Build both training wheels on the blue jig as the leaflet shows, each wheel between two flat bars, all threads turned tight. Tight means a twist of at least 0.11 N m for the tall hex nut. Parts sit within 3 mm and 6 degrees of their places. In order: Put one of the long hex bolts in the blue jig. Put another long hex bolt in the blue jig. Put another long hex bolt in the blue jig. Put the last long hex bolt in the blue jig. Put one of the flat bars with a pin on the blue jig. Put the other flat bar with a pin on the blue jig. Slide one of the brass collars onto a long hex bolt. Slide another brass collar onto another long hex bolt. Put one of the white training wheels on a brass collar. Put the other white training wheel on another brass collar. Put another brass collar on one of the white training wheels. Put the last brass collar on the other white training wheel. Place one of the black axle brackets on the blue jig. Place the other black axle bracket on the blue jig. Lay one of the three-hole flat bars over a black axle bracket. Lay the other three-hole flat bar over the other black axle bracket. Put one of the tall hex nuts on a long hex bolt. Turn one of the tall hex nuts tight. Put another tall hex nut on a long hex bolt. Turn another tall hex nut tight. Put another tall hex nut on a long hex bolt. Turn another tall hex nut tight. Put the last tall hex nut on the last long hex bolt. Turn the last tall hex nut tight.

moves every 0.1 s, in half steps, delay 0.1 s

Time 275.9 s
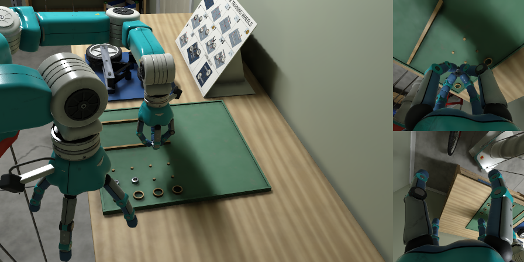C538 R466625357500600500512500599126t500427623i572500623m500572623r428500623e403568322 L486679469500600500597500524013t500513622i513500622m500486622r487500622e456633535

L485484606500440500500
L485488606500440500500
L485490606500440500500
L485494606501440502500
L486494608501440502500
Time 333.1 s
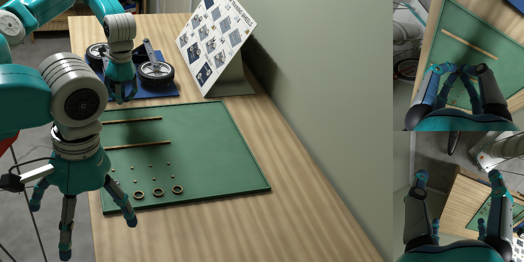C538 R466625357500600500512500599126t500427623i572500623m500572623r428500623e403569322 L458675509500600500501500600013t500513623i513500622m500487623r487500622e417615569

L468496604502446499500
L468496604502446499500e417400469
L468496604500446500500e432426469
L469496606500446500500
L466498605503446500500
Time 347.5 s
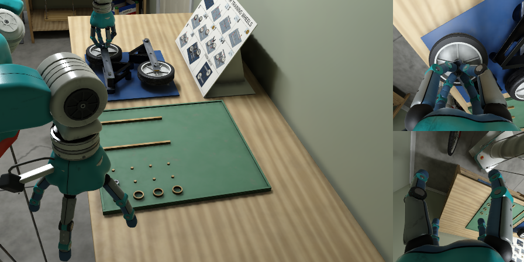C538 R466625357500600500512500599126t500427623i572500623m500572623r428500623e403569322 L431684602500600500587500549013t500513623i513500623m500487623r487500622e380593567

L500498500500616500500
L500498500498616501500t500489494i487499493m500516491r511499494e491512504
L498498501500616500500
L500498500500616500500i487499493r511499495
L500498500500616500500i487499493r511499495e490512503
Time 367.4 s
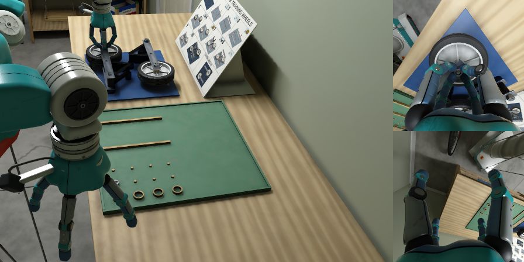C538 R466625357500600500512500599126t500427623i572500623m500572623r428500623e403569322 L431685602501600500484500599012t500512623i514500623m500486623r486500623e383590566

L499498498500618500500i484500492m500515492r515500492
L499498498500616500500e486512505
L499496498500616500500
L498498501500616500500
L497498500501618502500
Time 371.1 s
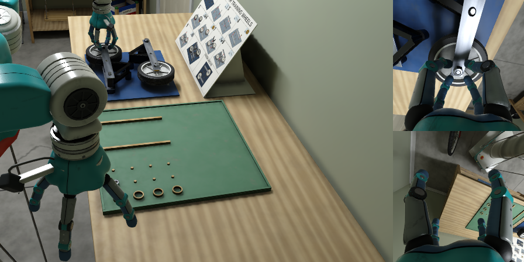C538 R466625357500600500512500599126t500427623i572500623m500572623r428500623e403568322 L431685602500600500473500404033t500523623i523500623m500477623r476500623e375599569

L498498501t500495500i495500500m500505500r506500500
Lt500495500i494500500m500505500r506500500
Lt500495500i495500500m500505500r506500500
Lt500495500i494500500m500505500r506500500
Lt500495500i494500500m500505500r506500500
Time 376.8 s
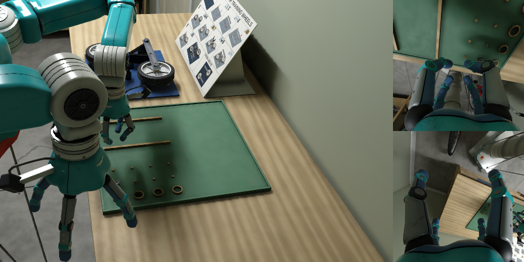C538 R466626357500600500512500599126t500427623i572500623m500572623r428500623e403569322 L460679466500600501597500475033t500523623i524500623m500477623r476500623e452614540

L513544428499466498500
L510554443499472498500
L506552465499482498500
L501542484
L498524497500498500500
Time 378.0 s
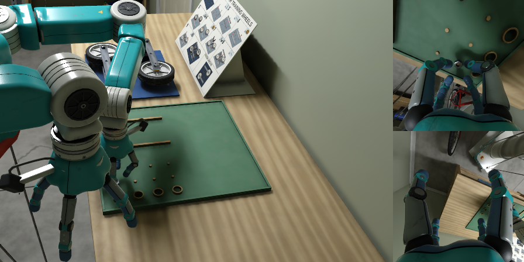C538 R466626357500600500512500599126t500427623i572500623m500572623r428500623e403569322 L463694450500600500600500500033t500523623i524500623m500477623r476500623e462625521

L498522501
L496528501
L497528500500498500500
L499522498
L500516500
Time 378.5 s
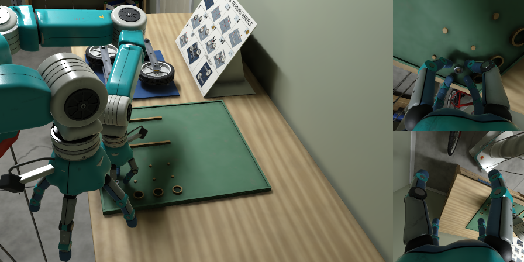C538 R466626357500600500512500599126t500427623i572500623m500572623r428500623e403569322 L463700450500600499600500501033t500523623i524500623m500477623r476500623e462629521

hold
hold
Lt500496500i497500500m500504500r504500500
Lt500495500i496500500m500505500r505500500
hold
Lt500495500i496500500m500505500r505500500
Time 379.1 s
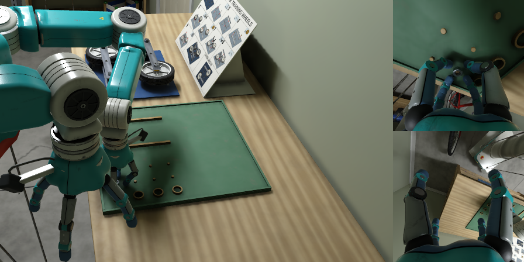C538 R466626357500600500512500599126t500427623i572500623m500572623r428500623e403569322 L463701450500600499600500501029t500521623i522500623m500479623r479500623e462630521

L497502502t500495500i496500500m500505500r505500500
Lt500495500i496500500m500505500r505500500
Lt500495500i496500500m500505500r505500500
Lt500495500i496500500m500505500r505500500
Lt500499500i496500500m500501500r505500500
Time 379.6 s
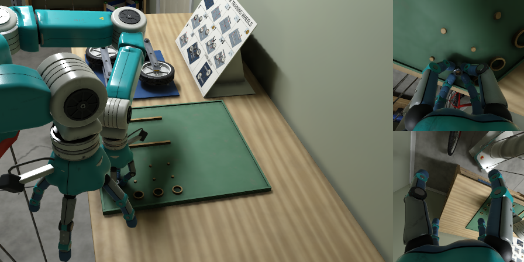C538 R466626357500600500512500599126t500427623i572500623m500572623r428500623e403569322 L463701450500600499600500501016t500514623i517500623m500485623r485500623e462630521

Lt500500499i495500500r501500499
Lt500497498i498500499m500504498r504500498
Lt500492497i493500497m500510496r509500496
Lt500489495i488500493m500515493r515500492
Lt500488494i486500492m500516491r517500491
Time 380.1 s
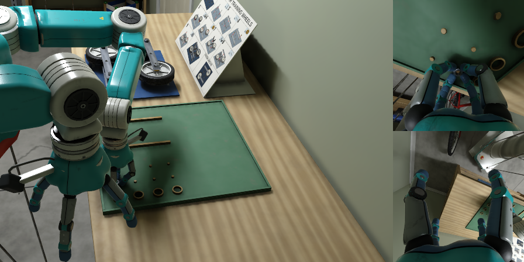C538 R466626357500600500512500599126t500427623i572500623m500572623r428500623e403569322 L463701450500600499600500501014t500513623i514500623m500485623r486500623e462630521

Lm500516492
Li487500493
Lm500515492r515500492
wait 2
L497490500
L498474501
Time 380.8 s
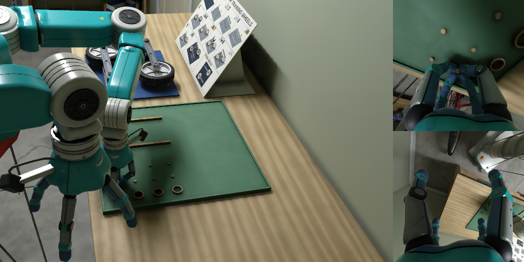C538 R466626357500600500512500599126t500427623i572500623m500572623r428500623e403569322 L463701450500600499600500501012t500512623i514500622m500486623r487500623e462630521

L498452501
L498436501
L497430502500498500500e498454507
L496432511500494500500
L491440534500478500500
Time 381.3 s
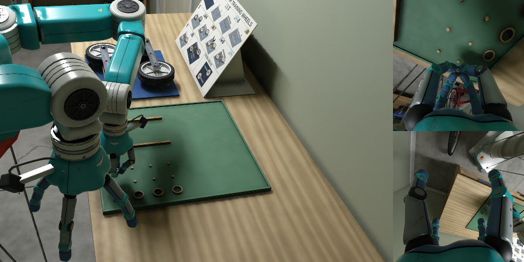C538 R466626357500600500512500599126t500427623i572500623m500572623r428500623e403569322 L463689451500600499600500502013t500512623i514500622m500486623r487500623e462623522

L488450561500460500500
L483462585501446502500
L480472597501436502500
L478480604500430500500
L479486606500430500500
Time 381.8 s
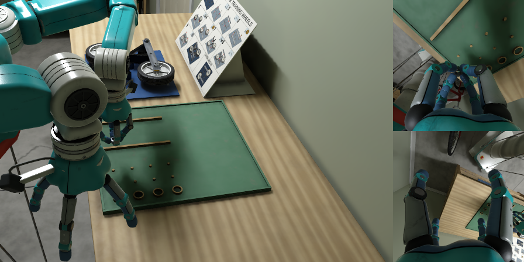C538 R466626357500600500512500599126t500427623i572500623m500572623r428500623e403569322 L460678468500600499592500540012t500512623i514500622m500486623r487500623e452614540

L480490607501430502500
L479492606501430502500
L479494608501430502500e390466570
L477494607500430500500
L477496607500430500500
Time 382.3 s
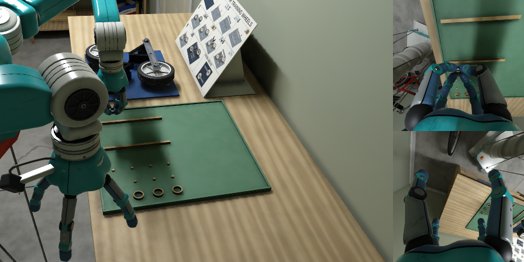C538 R466625357500600500512500599126t500427623i572500623m500572623r428500623e403569322 L455676496500600499548501588012t500512623i514500622m500486623r487500623e426607562

L477498607501432502500
L479496608501430502500
L479496608501430502500
L477498607500430500500
L480498607500430500500
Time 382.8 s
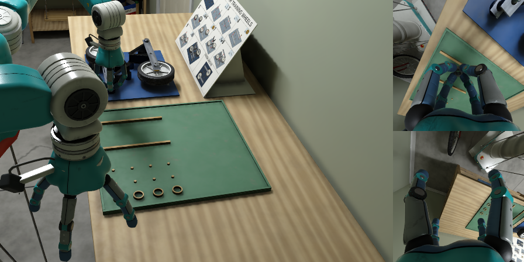C538 R466626357500600500512500599126t500427623i572500623m500572623r428500623e403569322 L449675525500600499485501599012t500512623i514500622m500486623r487500623e396600570

L481496604501432502500e432486493
L480498600501436502500e447492492
L482504586501444502500
L486510568503456500500
L493518540502474499500
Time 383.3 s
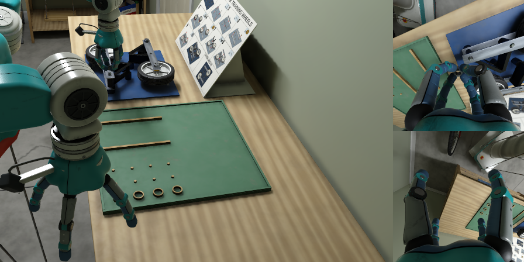C538 R466625357500600500512500599126t500427623i572500623m500572623r428500623e403569322 L444676552500600499431501572012t500512623i514500622m500486623r487500623e379596568

L498524517500488500500
L498516504
L498504501
Lt500489495m499515492
Lm499515492
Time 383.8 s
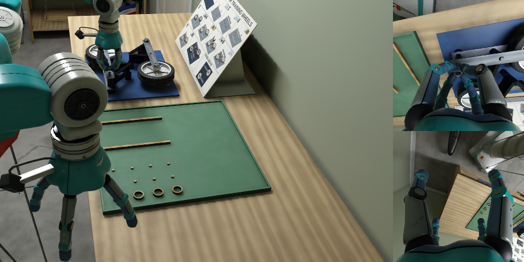C538 R466626357500600500512500599126t500427623i572500623m500572623r428500623e403569322 L443680558500600499422500563012t500512623i514500622m500486623r487500623e379595568

Lm499515492
Lm499515492
Lm499515492
Lm499515492
Lm499515492
Lm498515492
L500498500500498500500m498515492
L499502498500492500500i487501493m498515492r515501492
L497506500500486500500i487501493m498515492r515501492
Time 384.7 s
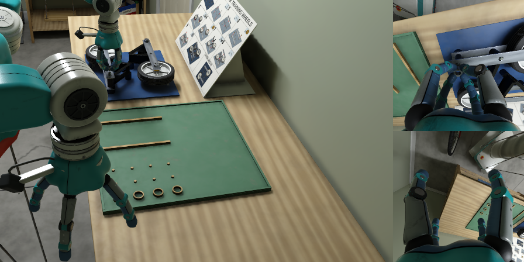C538 R466625357500600500512500599126t500427623i572500623m500572623r428500623e403569322 L443680558500600499422500562012t500512623i514500622m500486623r487500623e379595568

L497508500500488500500i487501493m498515492r515501492
L498508501500492500500i487501493m498515492r515501492
L498510501i487501493m498515492r515501492
L500508500i487501493m498515492r515501492
L500504500i487501493m498515492r515501492
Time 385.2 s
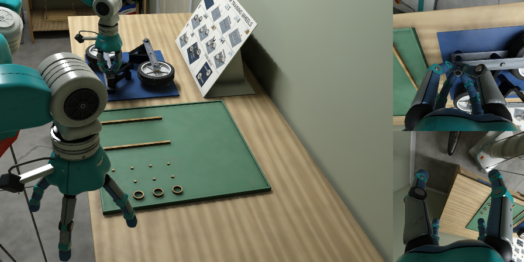C538 R466625357500600500512500599126t500427623i572500623m500572623r428500623e403569322 L443683558500600499417500556012t500512623i514500622m500486623r487500623e380595568

Li487501493m498515492r515501492
Li487501493m498515492r515501492
Li487501493m498515492r515501492
Li487501493m498515492r515501492
Li487501493m498515492r515501492
L499498498499502498500i487501493m498515492r515501492
L499498498499522498500i487501493m498515492r515501492
L500498500500550500500i487501493m498515492r515501492
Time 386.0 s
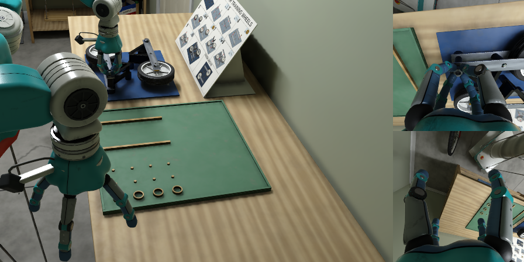C538 R466625357500600500512500599126t500427623i572500623m500572623r428500623e403569322 L443684558500600499418501557013t500512623i514500622m500486623r487500623e380595568

L500498500500580500500t499489494i487501493m498515492r515501492e498508504
L500498500499602498500i487501493m498515492r515501492
L500498500499614498500i487501493m498515492r515501492
L499498498500616500500i487501493m498515492r515501492
L499498498500616500500i487501493m498515492r515501492e497506502
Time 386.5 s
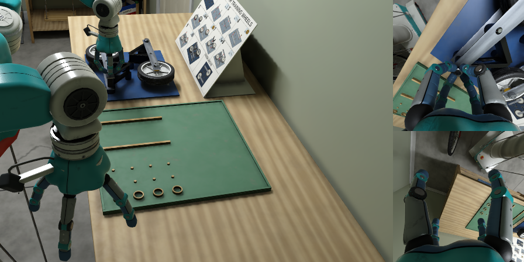C538 R466625357500600500512500599126t500427623i572500623m500572623r428500623e403568322 L443684558500600499488501599012t500512623i514500622m500486623r487500623e380596569

L499498498499616498500i487501493m498515492r515501492
L499498498499616498500i487501493m498515492r515501492
L499498498500616500500i487501493m498515492r515501492
L499498498500616500500i487501493m498515492r515501492e498508504
L499498498499616498500i487501493m498515492r515501492
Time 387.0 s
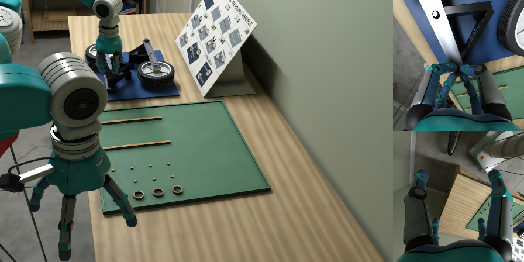C538 R466625357500600500512500599126t500427623i572500623m500572623r428500623e403569322 L443684557500600499582501558012t500512623i514500622m500486623r487500623e380597569

L499498498499614498500i487501493m498515492r515501492
L497498500502616499500i487501493m498515492r515501492
L497498500500616500500i487501493m498515492r515501492e494506502
L497498500499616498500i487501493m498515492r515501492
L497498500499614498500i487501493m498515492r515501492
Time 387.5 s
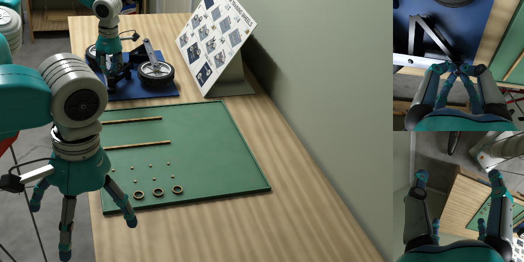C538 R466626357500600500512500599126t500427623i572500623m500572623r428500623e403569322 L443684557500600499590500457012t500512623i514500622m500486623r487500623e379598569

L497498500500614500500i487501493m498515492r515501492
L498498501500616500500i487501493m498515492r515501492e497506502
L498498501500616500500i487501493m498515492r515501492
L498498501499616498500i487501493m498515492r515501492
L497498500499616498500i487501493m498515492r515501492
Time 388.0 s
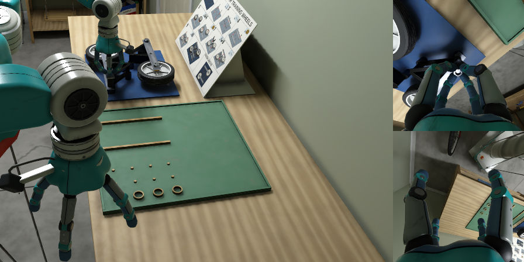C538 R466625357500600500512500599126t500427623i572500623m500572623r428500623e403569322 L443684557500600499506499400012t500512623i514500622m500486623r487500623e379599570

L498498501500616500500i487501493m498515492r515501492e497506502
L498498501500616500500i487501493m498515492r515501492
L498498501499616498500i487501493m498515492r515501492
L498498501499616498500i487501493m498515492r515501492
L500498500500600500500i487501493m498515492r515501492e500506503
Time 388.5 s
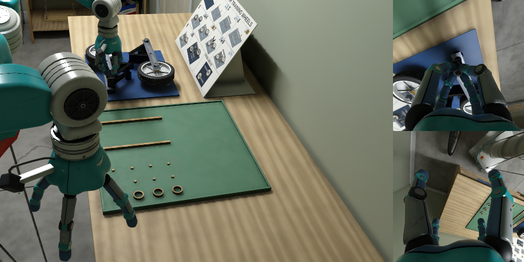C538 R466625357500600500512500599126t500427623i572500623m500572623r428500623e403569322 L443684557500600499415500447012t500512623i514500622m500486623r487500623e378600570

L500498500500580500500t499490495i489501495m498513494r513501494
L500498500500550500500t500496498i495500498m499506498r506500498
Lt500501500i501500500m500499500r499500500
Lt500502500i502500500m500498500r498500500
Lt500503500i503500500m500497500r497500500
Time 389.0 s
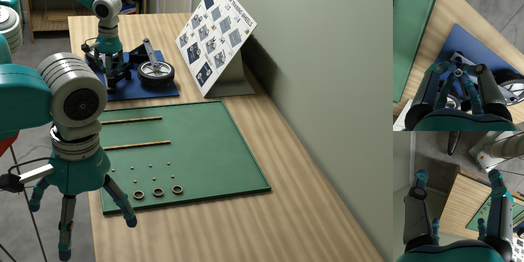C538 R466626357500600500512500599126t500427623i572500623m500572623r428500623e403569322 L443684557500600499400500493015t500514624i515500623m500485624r486500624e378600570

Lt500504500i504500500m500496500r496500500
Lt500510500i509500500m500492500r491500500
Lt500508499i506500500r493500499
Lm500495500
hold
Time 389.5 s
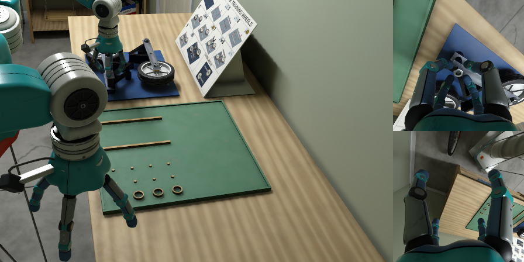C538 R466626357500600500512500599126t500427623i572500623m500572623r428500623e403569322 L443684557500600499400500493032t500523623i522500623m500478623r478500623e378600570

Li501500500r499500500
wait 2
L500498500502472499500
L500498500502442499500
L499496498502414499500e500500500
L499496498500396500500
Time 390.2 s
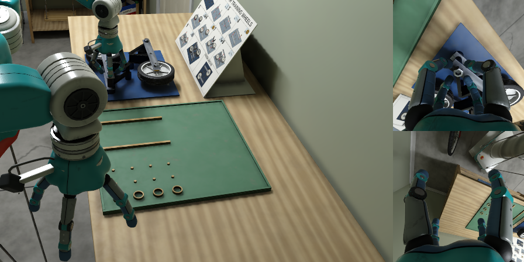C538 R466625357500600500512500599126t500427623i572500623m500572623r428500623e403569322 L443684557500600500404500473034t500524623i523500623m500477623r477500623e378600570

L500498500500386500500
L498498501500386500500e500500500
L498498501500386500500
L500498500500384497500
L500498500502384499500
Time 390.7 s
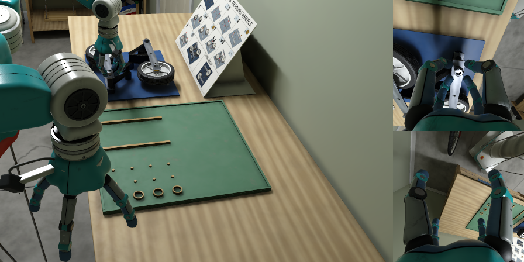C538 R466626357500600500512500599126t500427623i572500623m500572623r428500623e403568322 L443684557500600500472500404034t500524623i523500623m500477623r477500623e379600570

L500498500500386500500e500500500
L498498501500386500500
L498498501500384500500
L497498500500384500500e500498500
L499496498499386498500
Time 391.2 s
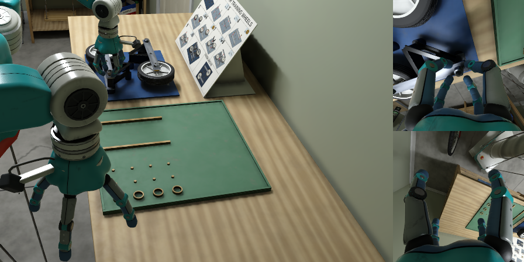C538 R466625357500600500512500599126t500427623i572500623m500572623r428500623e403569322 L443684557500600500570500429034t500524623i523500623m500477623r477500623e379598569

L499496498500384500500
L498498501500384500500
L500498500500386500500e500500500
L500498500500386500500
L500498500500386500500
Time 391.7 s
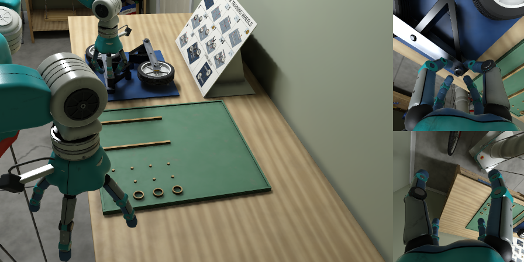C538 R466626357500600500512500599126t500427623i572500623m500572623r428500623e403569322 L443684557500600499596500526034t500524623i523500623m500477623r477500623e379598569

L498498501500386500500e502498499
L498498501500386500500
L498498501500386500500
L499498498500384500500e503498500
L499498498500384500500t500497500i497500500m500505499r503500500
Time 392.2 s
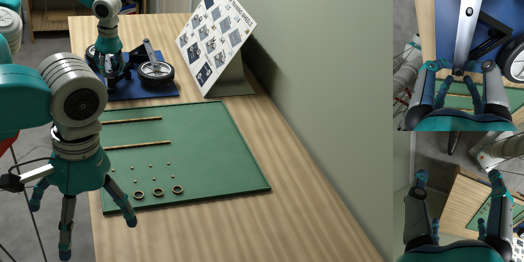C538 R466625357500600500512500599126t500427623i572500623m500572623r428500623e403569322 L443684558500600499525500597034t500524623i523500623m500477623r477500623e380597569

L500498500500384500500t500496500i496500500m500506499r504500500
L498498501500388500500m500506500e502500499
L500498500500404500500t500496500i496500500m500505500r504500500
L500496500500426500500t500496500i496500500m500504500r504500500
L497498500500458500500i496500500m500505500r504500500
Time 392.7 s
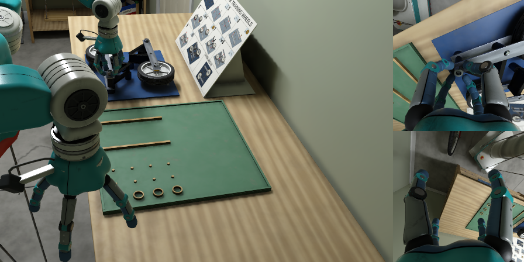C538 R466626357500600500512500599126t500427623i572500623m500572623r428500623e403569322 L443684557501600500431501572024t500520623i520500623m500482623r481500623e380596569

L497498500500490500500t500496500i495500500m500505500r504500500
L498498501500526500500t500496500i495500500m500505500r504500500
L500498500500558500500i495500500m500501500r499500500
L500498500500586500500t500496501i500500499r499500500e500506503
L498498501500606500500t500498499i495500497m500506497r505500498
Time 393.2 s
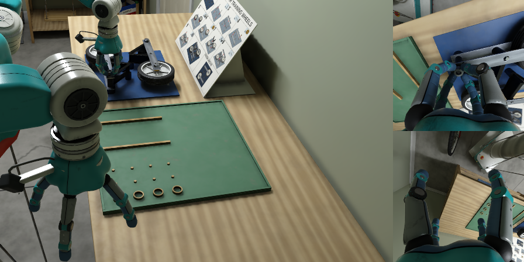C538 R466625357500600500512500599126t500427623i572500623m500572623r428500623e403569322 L443684557500600500433500574015t500515623i515500624m500486624r484500623e380596568

L498498501500614500500t500494497i491500495m500513494r511500495
L500498500500614500500t500491494i486500493m500518490r516500492e498506501
L500498500500616500500r514500493
L500498500500616500500t500493496i489500495m500515492r511500495
L500496500500616500500t500492495i488500494r512500494
